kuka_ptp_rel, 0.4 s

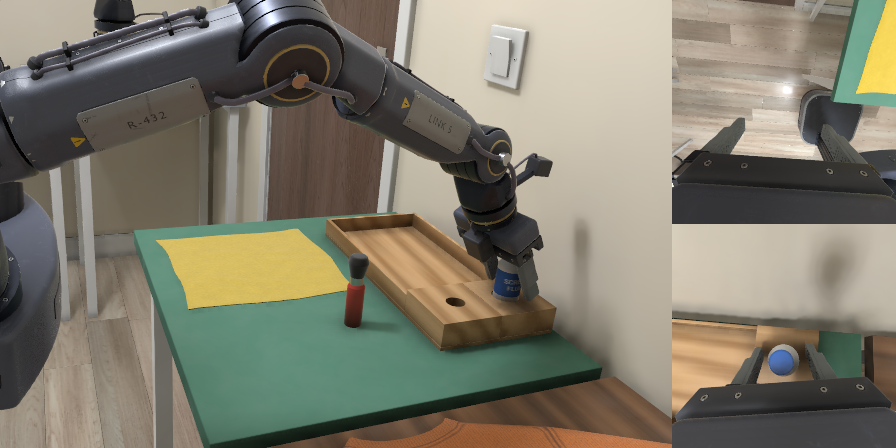R joints 2 68 8 50 -34 36 7, 759 -164 63, 49 9 -87, 18 -98 0, 60. L joints 31 1 -3 115 -21 54 -23, 300 418 180, 0 0 -100, 0 -100 0, 110. Torso joints 500. Base. Camera 174 -848 455, 39 85 -36, 92 -38 8

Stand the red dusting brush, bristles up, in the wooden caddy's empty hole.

R: PTP_REL {A1 -1.41, A2 -12.44, A3 -1.02, A4 13.14, A5 0.36, A6 -0.09, A7 2.77}
